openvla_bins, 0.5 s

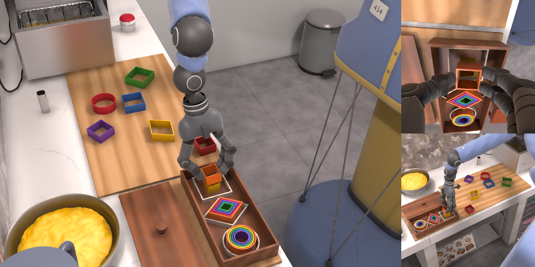R 24 91 1204, 19 83 52, 93 -33 19, 38, tips 0 -30 177, 15 30 178, -15 30 178. Base. Camera 958, 0 -75 -67

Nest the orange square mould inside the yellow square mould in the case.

130 132 131 128 124 130 38 128 128 128 128 128 128 128 128 128 128 128 128
